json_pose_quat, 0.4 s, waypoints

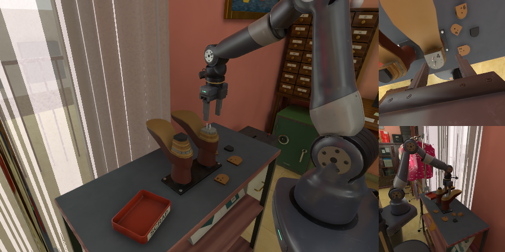R 388 -285 229, 0 -1 -100, -55 -83 1, 63. Camera 351 488 570, 14 -88 -45, -98 -17 3
{"arm": {"position": [0.388, -0.285, 0.229], "rotation": [0.003, 0.957, -0.289, 0.002], "gripper": 0.063}}

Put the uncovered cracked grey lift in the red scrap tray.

{"arm": {"position": [0.399, -0.265, 0.195], "rotation": [-0.002, 0.958, -0.287, 0.000]}}
